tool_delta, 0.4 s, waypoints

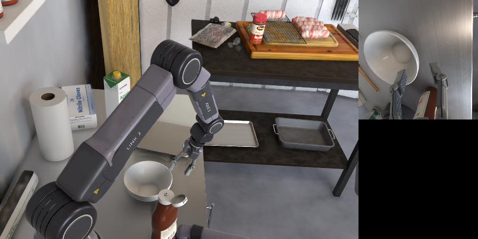R 56 777 762, -34 94 0, 94 34 1, 40. Camera 894, 4 61 79, 100 -7 0

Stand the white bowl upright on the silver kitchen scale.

R503496550500500500492
